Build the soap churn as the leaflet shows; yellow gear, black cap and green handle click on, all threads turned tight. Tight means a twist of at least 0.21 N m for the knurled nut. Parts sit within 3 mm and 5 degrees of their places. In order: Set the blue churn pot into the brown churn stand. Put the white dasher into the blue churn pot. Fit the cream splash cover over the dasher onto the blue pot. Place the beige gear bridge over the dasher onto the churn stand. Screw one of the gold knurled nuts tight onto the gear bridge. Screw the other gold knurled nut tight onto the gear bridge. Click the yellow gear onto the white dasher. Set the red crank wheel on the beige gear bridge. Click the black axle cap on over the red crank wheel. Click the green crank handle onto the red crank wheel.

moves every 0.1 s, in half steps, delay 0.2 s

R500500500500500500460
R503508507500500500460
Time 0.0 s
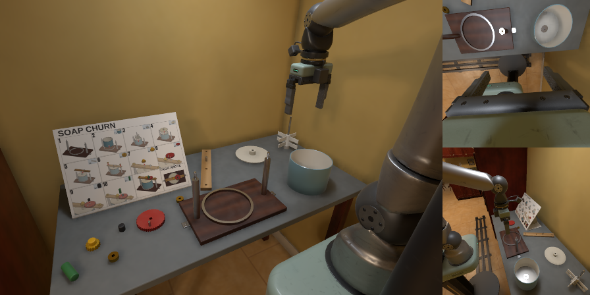C529 R560563417500600500589500545110e581486331

R505522515500500500460
R510546531500504500468
R512574548500508500500
R517592557500512500500
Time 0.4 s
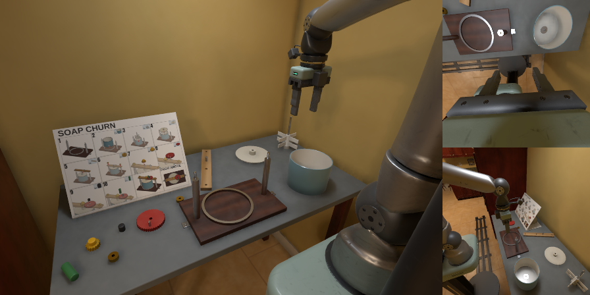C529 R562570423500600500590500544042e579486336

R518600559500516500500
R518602559502518500500
R516604559502518500500
R515600554502518500500
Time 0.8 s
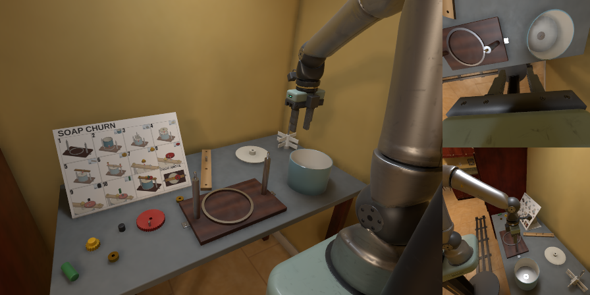C529 R566593436500600500595500532042e573488355

R516598550500516500500
R513586544500512500500
R508572532502508500500
R504552519
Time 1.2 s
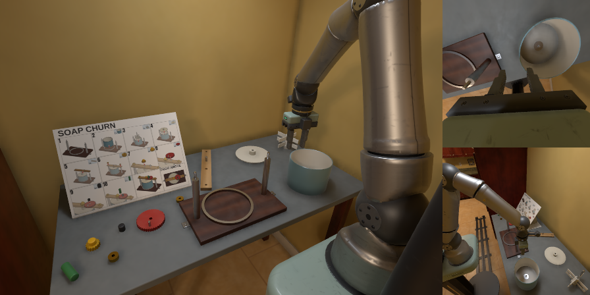C529 R569611445500600499597500523042e568496375

R502534509
R501518504
hold
hold
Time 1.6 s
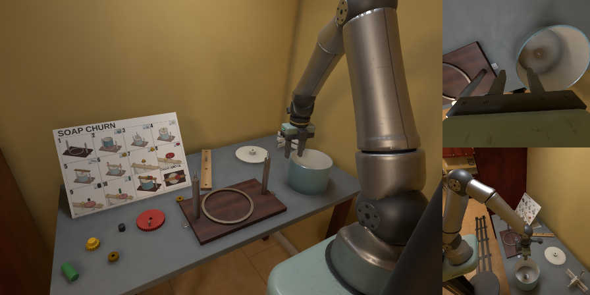C529 R569620448500600500598500521042e567500382

hold
R502502498500502500500
R502514498
R500530498
R500540500500500498500
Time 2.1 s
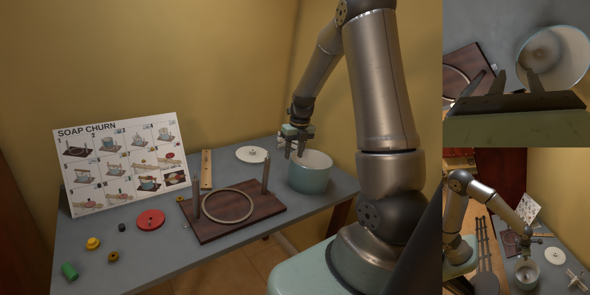C529 R570621448500600500598500520042e567500382

R500544500
R500538498
R500528500
R500518500
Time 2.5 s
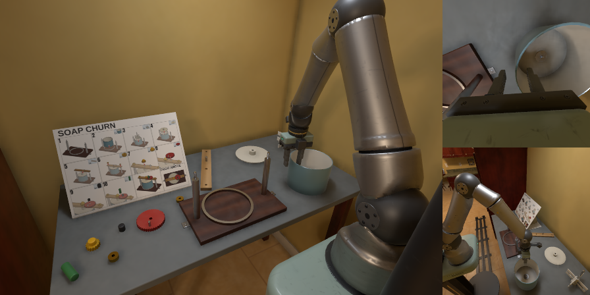C529 R570630448501600500598499520042e566504388

R500508500
hold
hold
R500502500500500500460
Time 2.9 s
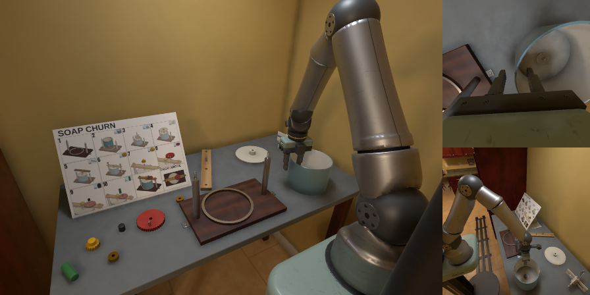C529 R570633448500600500598499520042e566505389

R500502500500500500460
R500500500500500500463
hold
hold
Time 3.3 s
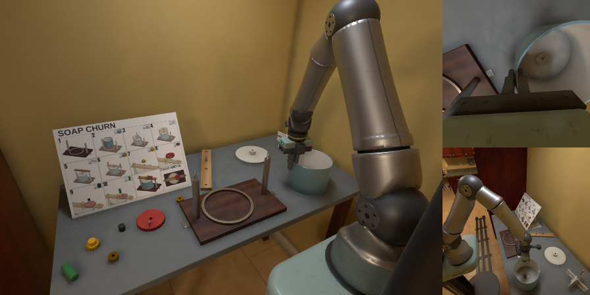C529 R570633448500600500598500521003e566505389

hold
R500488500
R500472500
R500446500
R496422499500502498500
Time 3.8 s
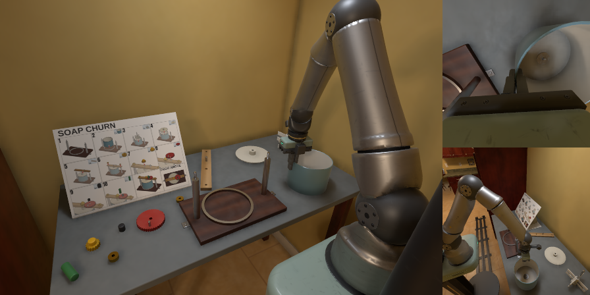C529 R570630448500600500598500520003e567504388

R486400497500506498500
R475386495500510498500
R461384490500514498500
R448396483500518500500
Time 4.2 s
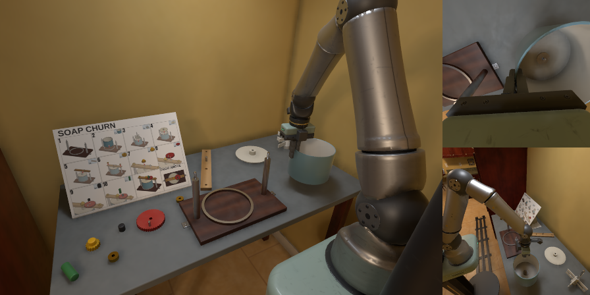C529 R568613447500600500599500517003e567496375

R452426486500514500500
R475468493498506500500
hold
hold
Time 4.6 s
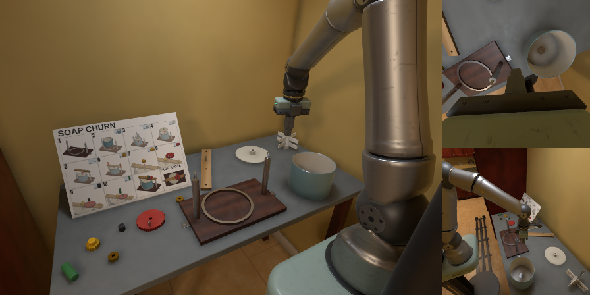C529 R558593444501600501600499506000e567492365

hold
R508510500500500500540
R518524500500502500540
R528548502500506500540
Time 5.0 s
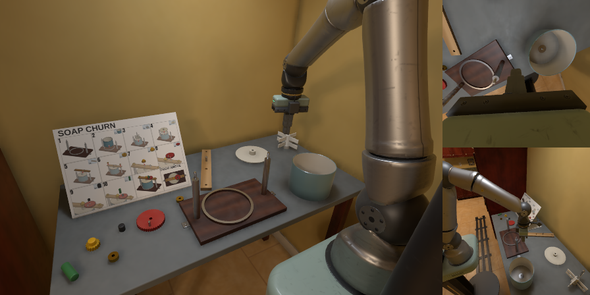C529 R558593444501600500600499506000e567492365

R534568503500510500515
R535572501500510500500
R531568500502510500500
R522560501502508500500
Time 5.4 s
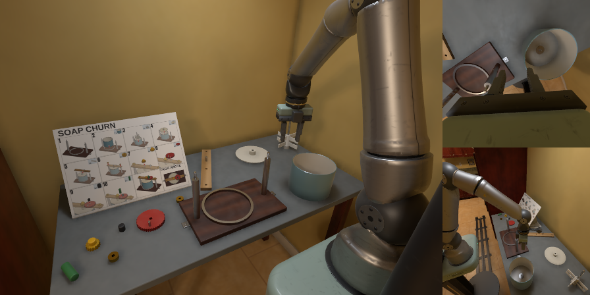C529 R565605444501600499600499501042e567495372

R514552501500506500500
R506536499500504500500
R502522500
R502510500
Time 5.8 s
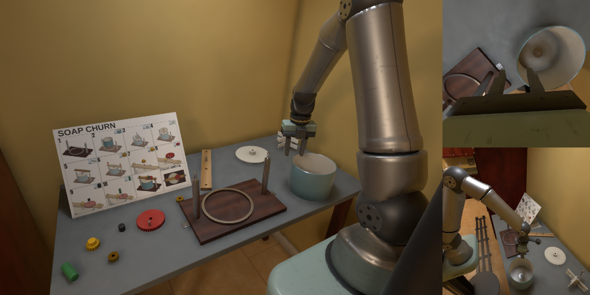C529 R569618444500600500600500495042e566498379

hold
hold
hold
R498514500
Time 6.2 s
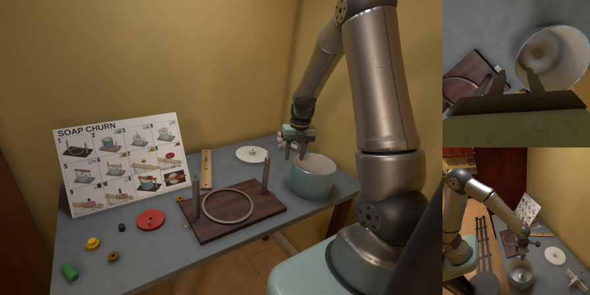C529 R569620445500600500600500495042e566499379

R498530500
R498542500500500502500
R500544500
R500538498
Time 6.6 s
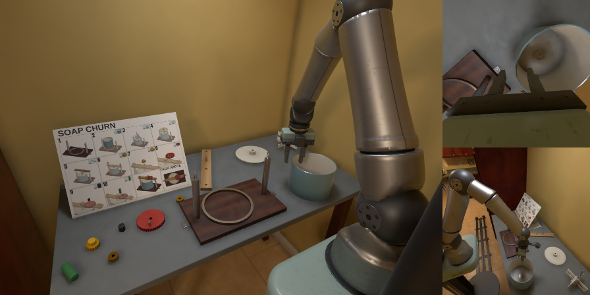C529 R569626445500600500600500495042e565501383

R500528498
R500516500
R500508502
R500504502
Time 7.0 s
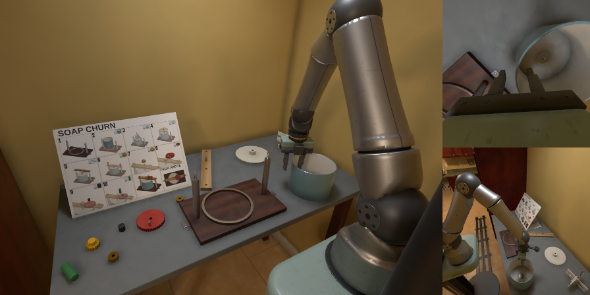C529 R569632444499600500600501495042e565504387

R500502500
hold
R500498500500500500460
R500498500500500500460
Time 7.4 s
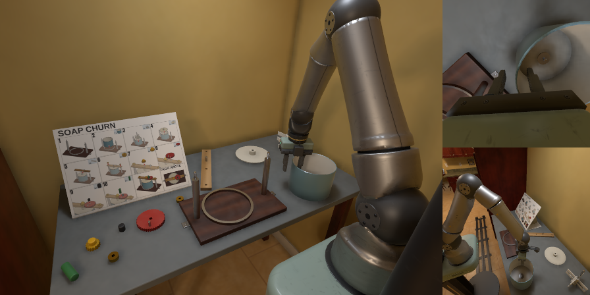C529 R569633444499600500600501495042e565504388

R500500500500500500460
hold
hold
hold
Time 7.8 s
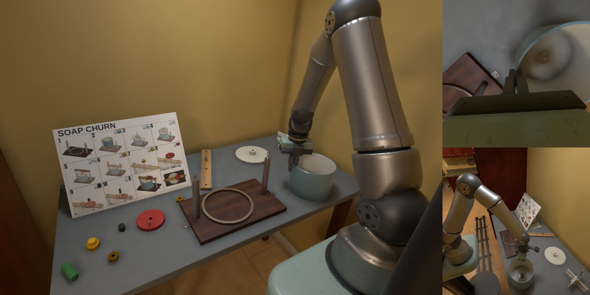C529 R569633444500600500600500494004e565504387

R500490500
R500476500
R500448500
R498420500
R486398497501502496500
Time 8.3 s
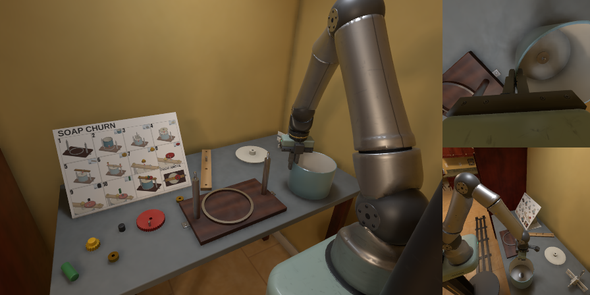C529 R569627444498600500600502494004e566501384

R477388493501508496500
R461386490500510498500
R450390485500510500500
R436398482500512500500
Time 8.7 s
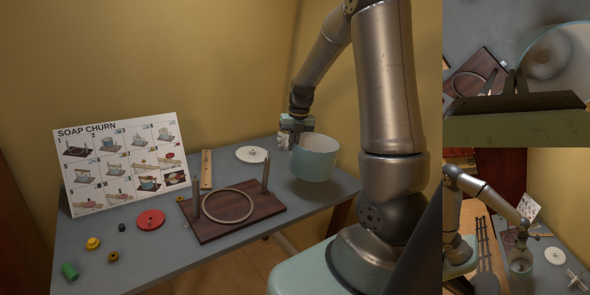C529 R564603443500600500599500489004e567493368

R425408480500514498500
R413420478500514498500
R405430474500514500500
R399444473500516500500
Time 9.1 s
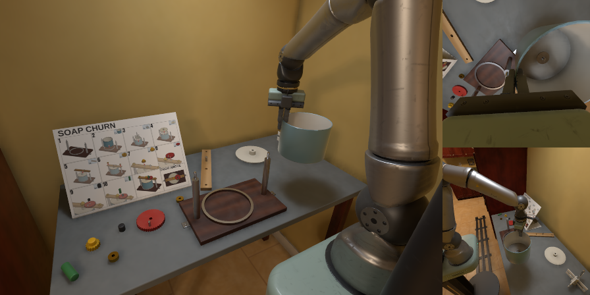C529 R547583438500600500598500479004e567490357

R392458471500516498500
R386478470500516498500
R386498468500516500500
R390524469500516500500
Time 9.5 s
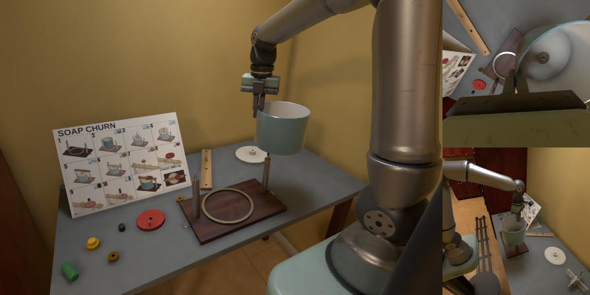C529 R523574432500600500594500466004e563489354

R398544472500516498500
R411570475498514498500
R426588480500514498500
R446600485500512498500
